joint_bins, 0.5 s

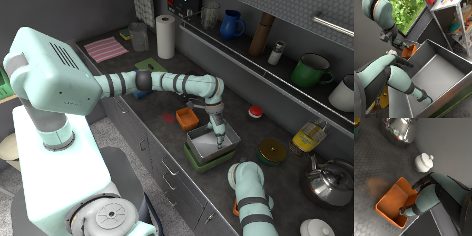R joints 82 84 -81 119 -151 105 -99, 475 -353 75, -5 7 -100, 56 -82 -9, 36, tips 13 6 105, 13 73 105, 5 37 63. L joints 82 19 -47 76 114 -92 -3, 492 -99 132, -1 0 -100, 10 99 0, 59, tips 15 11 103, 17 -86 105, 5 -36 63. Torso joints 229. Camera 142 -368 768, 35 52 -78, 85 -53 2

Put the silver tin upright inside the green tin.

128 128 128 128 128 128 128 114 128 128 128 128 128 128 128 128 128 118 128 130 132 121 135 120 255 128 128 128 128 128 128 128 128 128 128
